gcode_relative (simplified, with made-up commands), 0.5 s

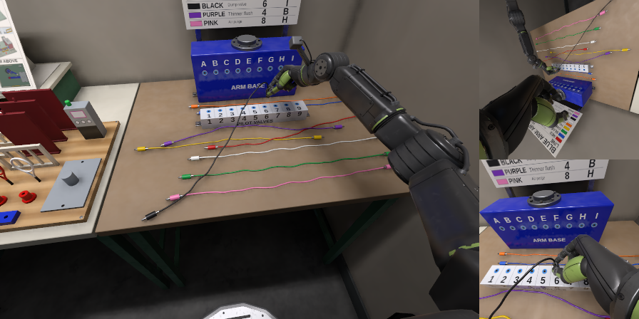R 726 -201 115, 17 63 -76, 97 -25 0, 0, tips 14 36 124, 16 58 126, 7 45 62, -10 43 56, -22 42 51. L 630 163 483, 80 1 -60, 39 75 54, 14, tips 15 -26 125, 15 -67 125, 6 -44 75, -10 -40 66, -21 -39 59. Base. Head -8 49. Camera 102 -12 504, 65 -9 -75, -14 -99 0

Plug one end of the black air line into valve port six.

T1 G91 G1 X8.3 Y3.2 Z-16.8 A2.0 B-0.5 C-0.4 S0.0
T1 M100 (thumb) -0.3 -14.7 8.2
T1 M100 (index) -3.5 15.6 9.4
T2 G91 G1 X-0.1 Y0.1 Z0.2 A0.0 B0.0 C0.0 S14.4
